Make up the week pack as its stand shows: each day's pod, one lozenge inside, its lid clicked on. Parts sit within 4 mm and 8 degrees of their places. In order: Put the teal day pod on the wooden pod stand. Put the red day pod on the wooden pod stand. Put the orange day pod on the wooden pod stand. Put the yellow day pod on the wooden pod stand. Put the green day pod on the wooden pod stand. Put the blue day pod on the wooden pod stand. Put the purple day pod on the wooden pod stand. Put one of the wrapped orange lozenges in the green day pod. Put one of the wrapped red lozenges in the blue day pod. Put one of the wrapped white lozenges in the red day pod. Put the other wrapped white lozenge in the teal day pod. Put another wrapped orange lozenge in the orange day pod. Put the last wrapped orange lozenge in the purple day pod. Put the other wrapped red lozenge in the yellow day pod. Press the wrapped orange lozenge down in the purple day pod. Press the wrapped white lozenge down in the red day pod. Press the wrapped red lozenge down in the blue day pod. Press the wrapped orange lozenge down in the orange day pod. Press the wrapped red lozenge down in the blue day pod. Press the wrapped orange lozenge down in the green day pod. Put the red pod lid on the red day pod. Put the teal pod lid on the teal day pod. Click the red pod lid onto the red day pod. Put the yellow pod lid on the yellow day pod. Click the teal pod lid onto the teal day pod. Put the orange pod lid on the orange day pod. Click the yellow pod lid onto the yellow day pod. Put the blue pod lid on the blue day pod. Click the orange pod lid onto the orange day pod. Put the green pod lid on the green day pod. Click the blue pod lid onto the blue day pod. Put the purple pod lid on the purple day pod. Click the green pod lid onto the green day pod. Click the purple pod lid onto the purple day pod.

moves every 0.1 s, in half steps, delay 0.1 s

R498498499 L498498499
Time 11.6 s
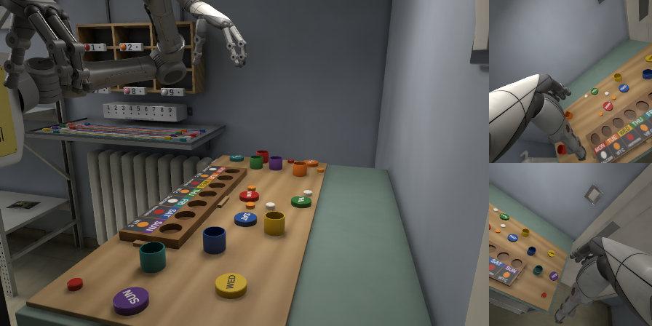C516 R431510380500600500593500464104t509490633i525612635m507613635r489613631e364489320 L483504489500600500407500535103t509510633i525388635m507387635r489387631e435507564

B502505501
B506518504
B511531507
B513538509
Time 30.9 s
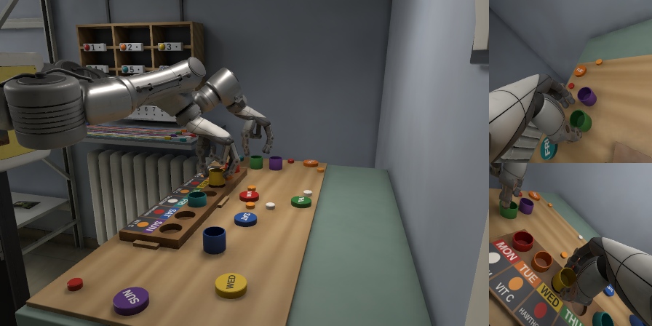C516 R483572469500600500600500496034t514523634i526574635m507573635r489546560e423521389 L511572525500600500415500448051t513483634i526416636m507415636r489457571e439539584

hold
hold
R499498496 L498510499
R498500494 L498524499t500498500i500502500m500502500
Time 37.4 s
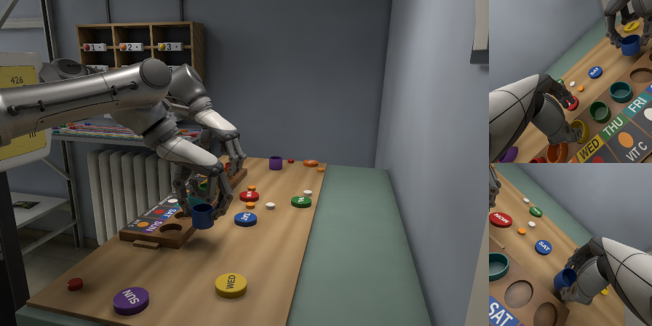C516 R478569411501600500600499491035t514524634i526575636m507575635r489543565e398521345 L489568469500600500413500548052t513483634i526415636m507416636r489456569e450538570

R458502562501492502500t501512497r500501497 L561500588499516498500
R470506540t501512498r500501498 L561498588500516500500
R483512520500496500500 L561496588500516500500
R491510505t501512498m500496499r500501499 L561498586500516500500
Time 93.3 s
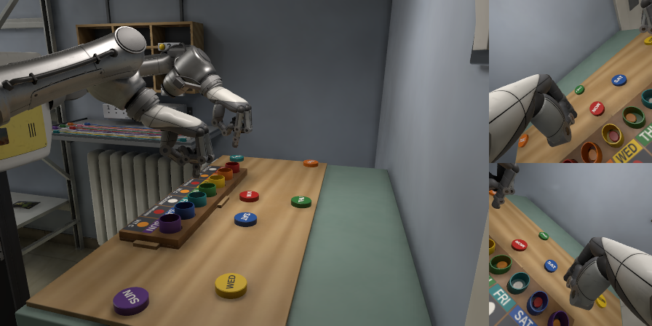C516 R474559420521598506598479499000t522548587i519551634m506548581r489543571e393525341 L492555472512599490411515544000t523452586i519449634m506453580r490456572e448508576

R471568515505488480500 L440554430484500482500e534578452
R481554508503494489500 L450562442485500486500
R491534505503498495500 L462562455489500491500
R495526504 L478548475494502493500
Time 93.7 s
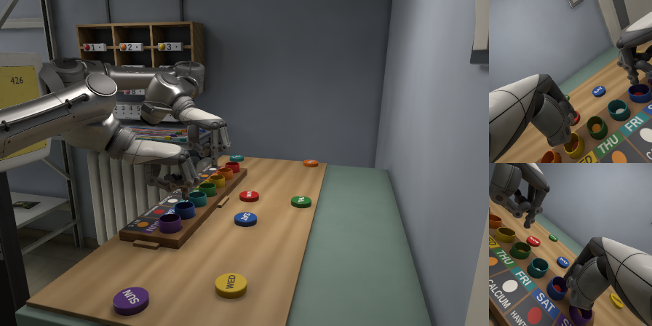C516 R470571423532594511594467504000t522548587i519551634m506548581r489543571e388535338 L481566457524595479414531541000t523452586i519449634m506453580r490456572e454525567

R496526501 L489532491
R498524501 L496524499
R499522498 L498526501
R498514499 L498526501
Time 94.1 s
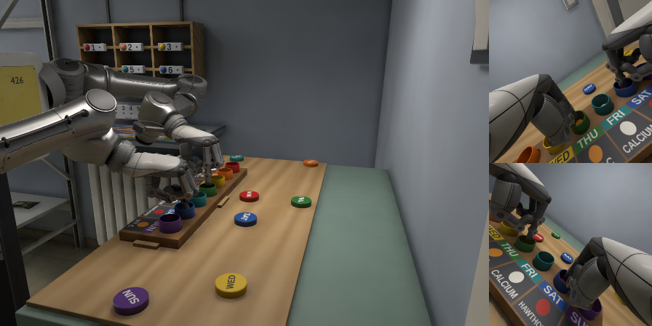C516 R469577423533594511594467504000t522548587i519551634m506548581r489543571e387539338 L479574455526594477415533541000t523452586i519449634m506453580r490456572e453531566

R498508501 L498520501
R494502502 L498512501
R492502502i499501500 L498508501
R492502502 L496504499
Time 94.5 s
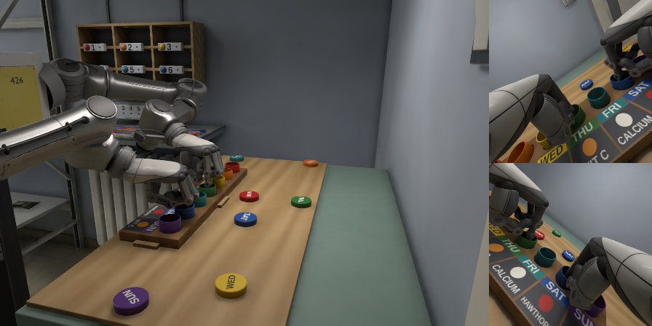C516 R469579423533594511594467504000t522548587i519552635m506548581r489543571e387540338 L479578455526594477415533541000t523452586i519449634m506453580r490456572e453534566

R492500502 L492500500
R496494499i499502501 L489500499e502496499
R498488499 L492498500
R498474501 L496494499
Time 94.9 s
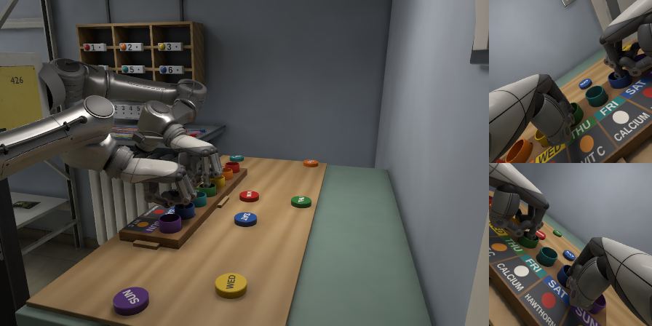C516 R468578423533594511594467504000t522548587i519551634m506548581r489543571e387539338 L477578455526594477415533541000t523452586i519448634m506453580r490456572e453534566

R498462501 L498486501
R498462501i500499500 L498472501
R501462498499502502500e509482502 L498462501
R508444493498504509500 L499462502
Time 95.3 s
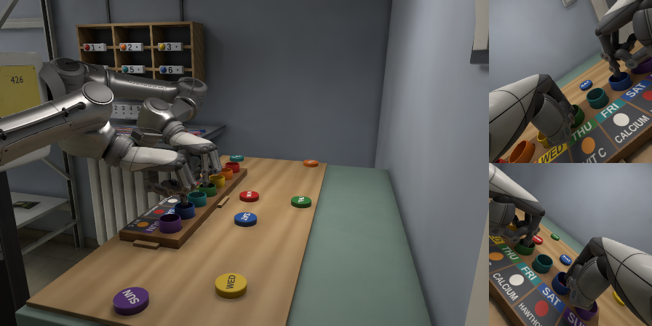C516 R468571423532594511594467504000t522548587i518552635m506548581r489543571e388534338 L477574455526594477415533541000t523452586i519449634m506453580r490456572e453531566

R520426490496506514500 L504466507501500502500
R531426485494510521500 L516450520504500505500
R538440480493514525500 L529432535509500510500e491420528
R541462477493514527500 L542428550512500513500
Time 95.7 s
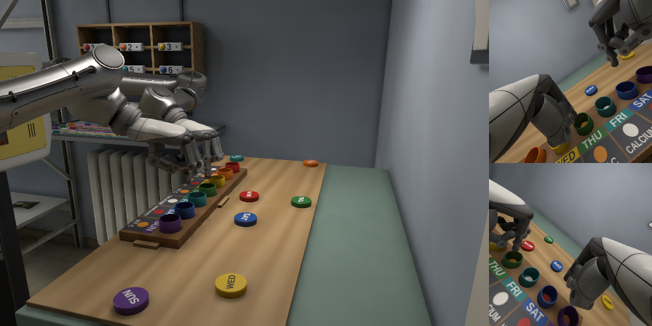C516 R474557420521598506598479499000t522548587i519551634m506548581r489543571e395521342 L480565458523595479414530542000t523452586i519449634m506453580r490456572e452519570

R537484479495514526500 L551438560513500515500
R532494482494512523500 L556458563515500516500
R523498487494508516500 L557476565515500516500e478448523
R512500490 L556488563515498514500e482460518
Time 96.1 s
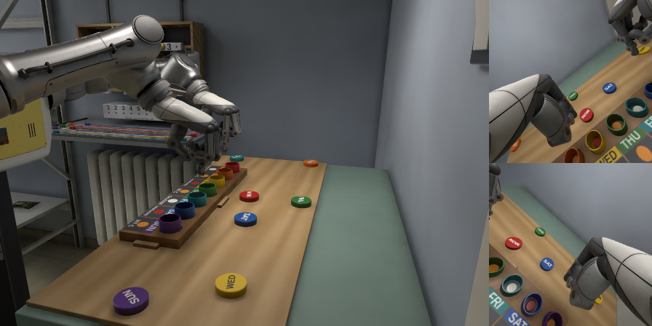C516 R481554416502600501599498490000t522548587i519551634m506548581r489543571e402516349 L491554472511599490412515544000t523452586i519449634m506453580r490456572e446504578

R503502495499502502500 L551494560515498514500
L539498547512500511500
L529498533509500508500
L513500517
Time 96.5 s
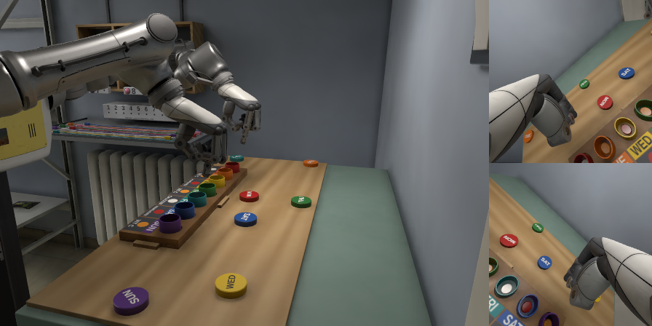C516 R482554415500600500599500489000t522548587i519551634m506548581r489543571e403516350 L501553484501600498411502545000t523452586i519449634m506453580r490456572e444500580

L504500505
L498500501
hold
hold
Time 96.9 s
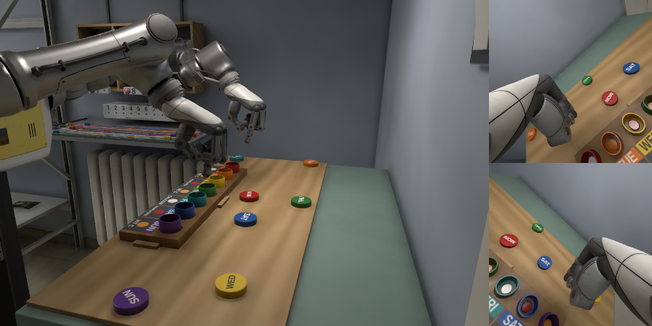C516 R482554415500600500599500489000t522548587i519551634m506548581r489543571e403516350 L503554486500600500410500545000t523452586i519449634m506453580r490456572e444500580

Li500499500
Lt499500508i499491503m500500505
Lt496507529i500471505m499495523
Lt491530545i502454503m499472546
L498498499t488555537i506453499m500446548
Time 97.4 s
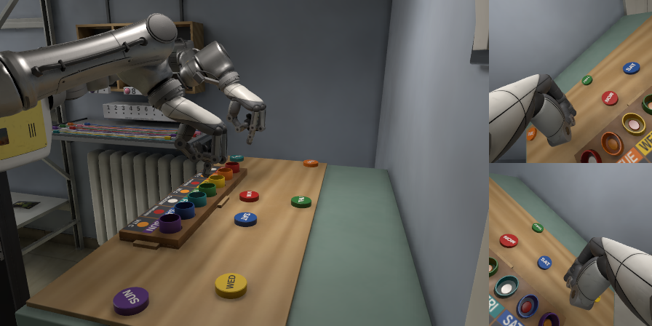C516 R482554415500600500599500489000t522548587i519551634m506548581r489543571e403516350 L503554486500600500410500545000t520454606i518430639m506452596r490456572e444500580

Lt490550518i503470497m501448530
Lt495527502i505484497m501466509
Lt499510498i503494498m501481500
hold
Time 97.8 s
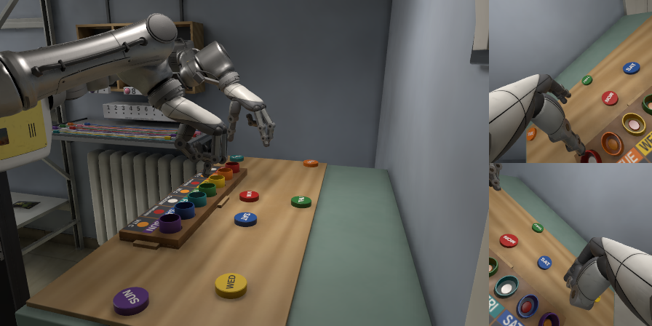C516 R482554415500600500599500489000t522548587i519551634m506548581r489543571e403516350 L503554486500600500410500545098t509507634i524390636m506396636r490456572e444500580

Ri500502501
Rt500501505i499508502m500499504
Rt496492531i500530505m499503521
Rt490467546i501542504m499526545
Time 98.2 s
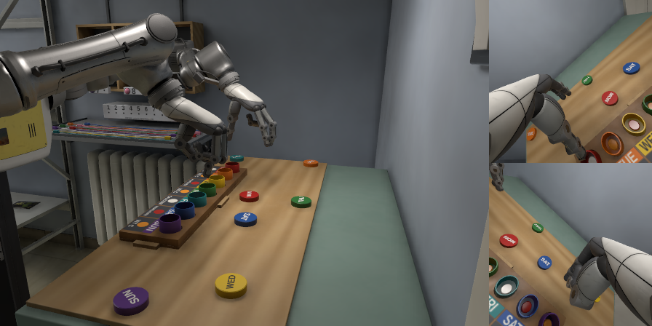C516 R482554415500600500599500489000t522548590i518555636m506547583r489543571e403516350 L503554486500600500410500545103t509510633i525388635m507387635r490456572e444500580

Rt488447538i504545500m500550547
Rt491454517i504528497m501559530
Rt495472501i504513498
Rt498489498i504511497m501520501
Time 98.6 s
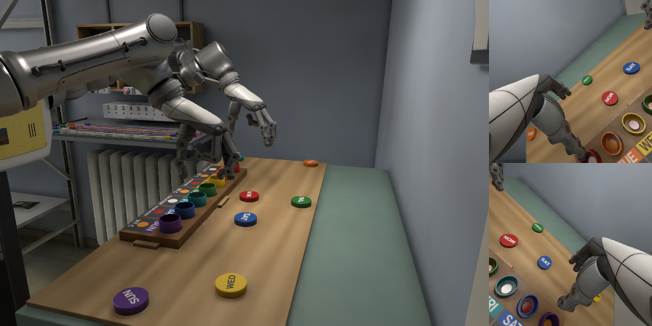C516 R482554415500600500599500489088t510497635i522602638m506601635r489543571e403516350 L503554486500600500410500545103t509510633i525388635m507387635r490456572e444500580

hold
R498498501t500502500i502506498m500497500 L496498501t501496501i500504501m500502500
R500498506500498500500t501506500i501499499m500491500 L496498507t501493501i500508501m500505500
R504498513500496500500t501509500i501495499m500488500 L495498520500498500500t502490500i500510500m500508500
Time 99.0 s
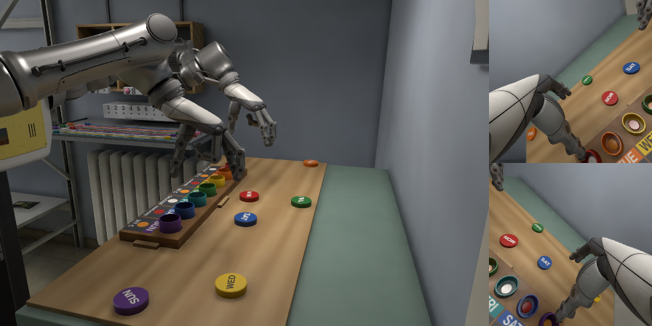C516 R482554415500600500599500489100t509493634i525608636m507609635r489543571e403516350 L503554486500600500410500545102t509508634i525390635m507388635r490456572e443500581

R510498526502494499500t502510500i501494499m500489500 L492498542500496500500t502490500i500511500m500510500
R516498541501490498500t502510500m500489500 L489498562500496500500t502490500i501510500m500511500
R524498553499486498500t502511500i500495499m500489500 L489498574500494500500t502490500i501510500m500511500
R529498562500484500500t501506500i500493499m500495500 L487498583500492500500t502490500i500505500m500511500
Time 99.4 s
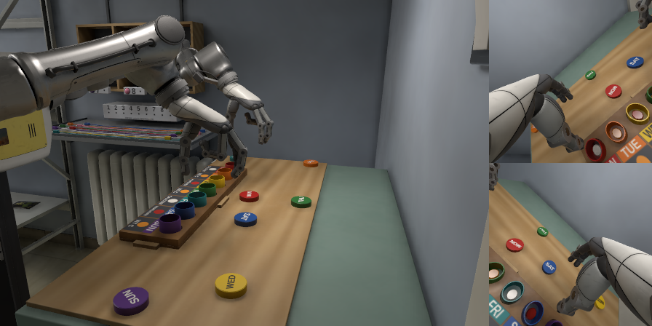C516 R486554422500600500600500495076t511505634i526600636m507594635r489543571e408516356 L501554497500600500409501542076t511495634i526404636m507401635r490456572e435498589

R530500566500484500500t501505500i500490500m500496500 L486498586501492502500t501496500i500504500m500505500
R529506564499484498500i500499500m500499500e534512552 L486498586501494502500t501497500i500504500m500505500
R529516564501484498500t500507500i500499500m500495499r500500499e531522556 L488502585500494500500t500498500i500502500m500501500r500500499e441480540
R531526564502484499500t500502500i500497500m500499500r501500500e530528558 L486512586502492499500t500493500i500503500m500504500r500500498
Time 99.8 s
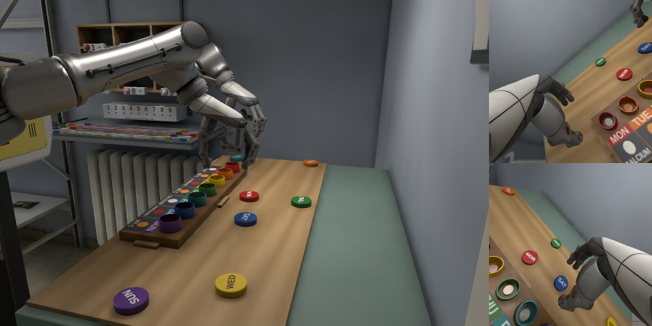C516 R493556437500600499600500508064t512511634i526593635m507589635r489543571e415518368 L499554516500600499407500537061t512488634i526411635m507409635r490456572e421495600

R531538564501482498500t500502500i500497500m500499500 L485528584502492499500t500499500i500501500m500502500r500501500
R529552564499484498500t500507500i500495500m500497500r500500499 L486546586500494500500t500497500i500503500m500503500r499500500
R528558560499486498500t500499500i500498500m500501500r499500500 L489556583500494500500t500502500i499500500m500501500r500500501
R524558551501486498500t500498500i500498500m500501500 L488564579500492500500t500502500i500499500
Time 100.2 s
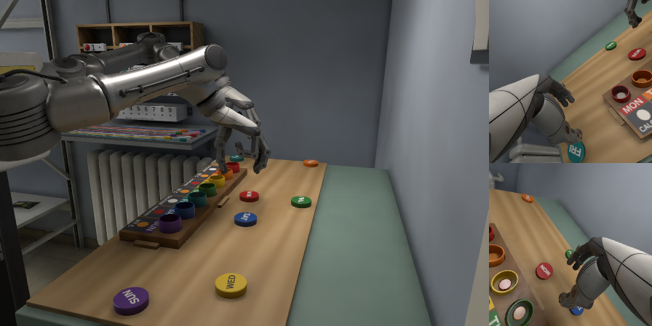C516 R500565451499600499598501520054t513517634i526589635m507586635r489543570e420523381 L496562535500600500405500532055t513484634i526413635m507412635r489457571e409493607

R517552537501490498500r500500501 L489562562500494500500i500499500m500499500
R509542522502494499500 L492554542
R503528510 L494538521500498500500
R501516502 L496522507
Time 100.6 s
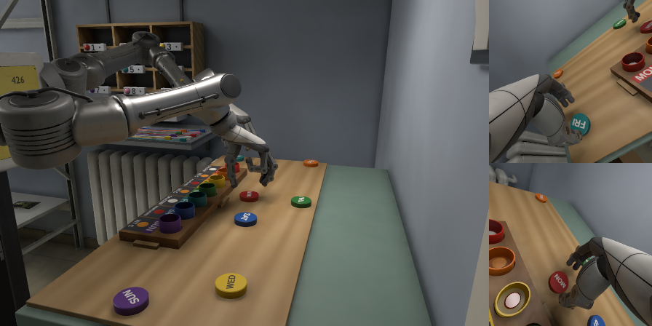C516 R504576459499600500596501527058t513514634i526588635m507588635r489543571e422529387 L495575547500600500404500529058t513486634i526412635m507412635r490456571e406493609

hold
L498500499
hold
hold
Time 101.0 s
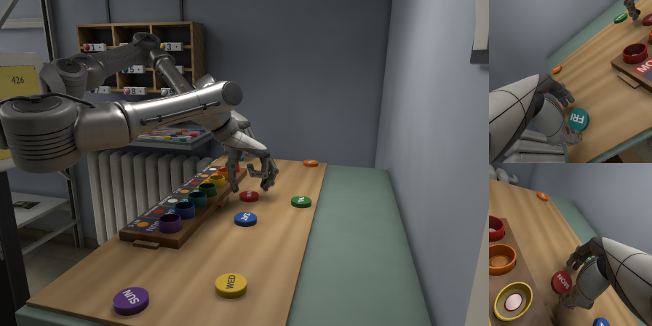C516 R504577459500600500596500527059t513513634i526588635m507588635r489543571e422529387 L495577548500600499404500528058t513486634i526412635m507412635r490456571e406494609

R498510499
R498522499t500502500i500498500m500499500
R496522499t501505500i500495500m500496500
R498514499i500495500
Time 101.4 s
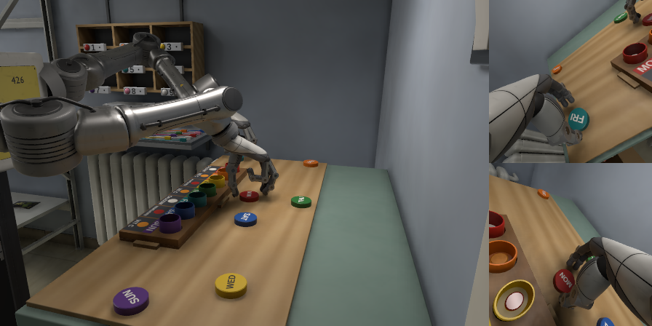C516 R504581459500600500596500527055t513515634i526586635m507587635r489543571e421531387 L495577548500600499404500528058t513486634i526412635m507412635r490456571e406494609

R498508499t501505500i500495500m500495500
Rt501504500i500495500m500496500
Ri500495500m500496500
Rt500503500i500495500m500496500
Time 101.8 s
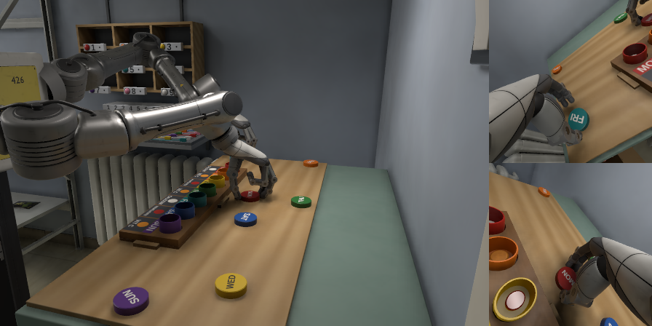C516 R504582459500600500596500527045t514520634i526581636m506580635r489543571e421532387 L495577548500600499404500528058t513486634i526412635m507412635r490456571e406494609

Rt500499500i500498500m500496500
Rt500501500m501500500
Rt500507499i499497499m500499499r500500499
Rt501513498i499494499m500497499r500500497
R498486499t501513498i499493499m500495499
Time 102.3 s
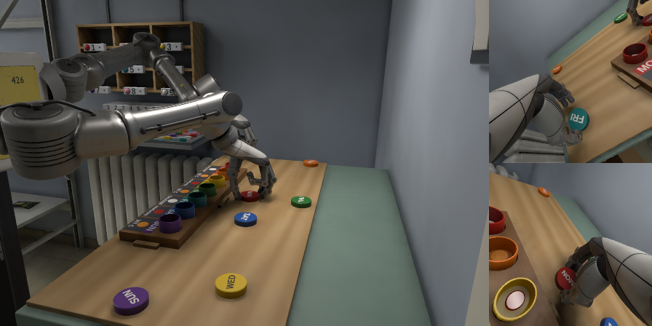C516 R504582459500600500596500527043t514521634i526580635m507580635r489543570e421532387 L495577548500600499404500528058t513486634i526412635m507412635r490456571e406494609

R496470501t501512498i499492499m500494499r500500497
R493454512499502498500t501512499m500494499r500500497
R490446528500506500500t501512499r500500497e509476524
R480448554500512500500t501513498r500500497
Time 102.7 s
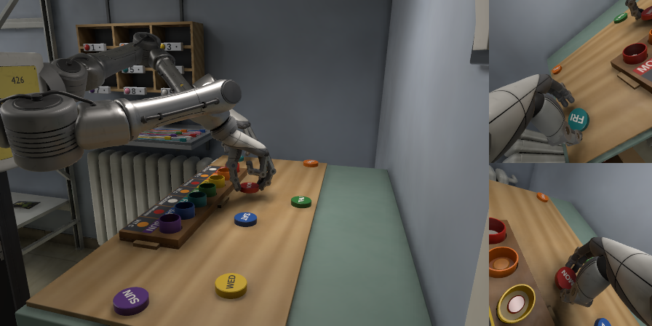C516 R503574462500600500597500525042t514521634i526579635m507579635r489543566e422527389 L495577547500600500404500528058t513486634i526412635m507412635r490456571e406494609

R475456576500516500500t501513498r500501497
R471474592500520500500t501513498r500501497
R470490596500522500500t501513498r500501497
R470496596498520501500t501513498
